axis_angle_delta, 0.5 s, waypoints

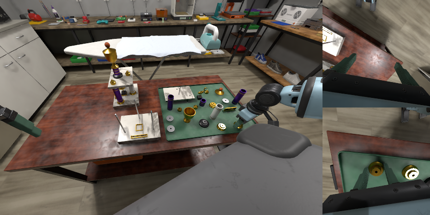R 304 -536 17, 0 -1 -100, -2 100 -1, 43. L 477 265 246, 0 0 -100, 0 100 0, 110. Base. Head -26 49. Camera 210 -34 501, 59 -28 -76, -44 -90 0

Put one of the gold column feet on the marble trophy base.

right position: 1.3 3.3 5.5; rotation: 0.03 -0.06 1.00 0.5; gripper: 4.0
base: 0.0 0.0 0.0
